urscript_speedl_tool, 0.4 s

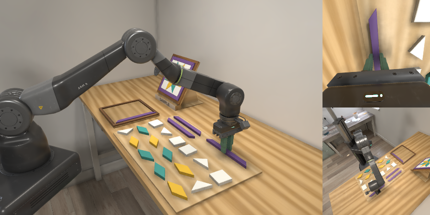R 236 553 838, 0 100 0, -87 0 -49, 18. Base. Camera 584, -1 40 92, 100 4 0

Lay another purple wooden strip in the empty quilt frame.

speedl(in_tool([-0.022, 0.012, -0.069, 0.00, 0.00, 0.00]), a=5)
rq_move(254)
set_base([0.000, 0.000, 0.000])
